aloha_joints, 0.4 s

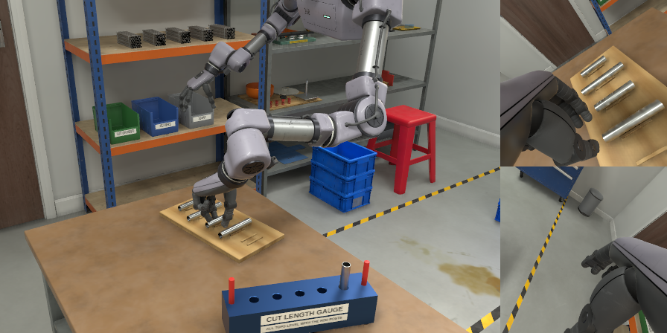R joints -45 59 116 13 -31 47, 323 -453 63, 0 0 -100, 100 0 0, 96, tips 15 -12 123, 26 105 124, 5 106 125, -16 106 122, -40 102 103. L joints 18 30 80 63 -86 -68, 504 385 68, 0 0 -100, -43 90 0, 25, tips 15 -27 125, 22 -67 126, 5 -67 126, -11 -40 66, -27 -38 59. Torso joints 471. Base. Camera 788 1317 631, -33 -85 -41, -94 35 2
[0.322, 0.521, 1.403, 1.104, -1.498, -1.179, 0.26, 0.015, -0.027, 0.125, 0.022, -0.067, 0.126, 0.005, -0.067, 0.126, -0.011, -0.040, 0.066, -0.027, -0.038, 0.059, -0.786, 1.032, 2.025, 0.235, -0.538, 0.825, 1.00, 0.015, -0.012, 0.123, 0.026, 0.105, 0.124, 0.005, 0.106, 0.125, -0.016, 0.106, 0.122, -0.040, 0.102, 0.103, 0.471, 0.000, 0.000, 0.000]

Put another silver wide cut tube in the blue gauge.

[0.245, 0.490, 1.415, 1.071, -1.439, -1.209, 0.26, 0.015, -0.027, 0.125, 0.023, -0.067, 0.126, 0.005, -0.068, 0.126, -0.011, -0.040, 0.066, -0.027, -0.038, 0.059, -0.784, 1.030, 2.025, 0.237, -0.539, 0.822, 1.00, 0.015, -0.012, 0.123, 0.026, 0.105, 0.124, 0.005, 0.106, 0.125, -0.016, 0.106, 0.122, -0.040, 0.102, 0.103, 0.471, 0.000, 0.000, 0.000]
